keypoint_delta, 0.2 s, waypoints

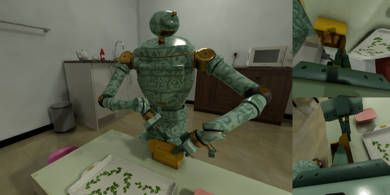R 94 361 579, 61 70 -38, -53 0 -85, 0. L 127 400 527, -60 71 37, -53 0 -85, 1. Base. Camera 495, 0 26 97, 100 1 0

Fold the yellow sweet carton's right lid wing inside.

R481476509500501501500501501 L501500500501500505496500497 B500500500
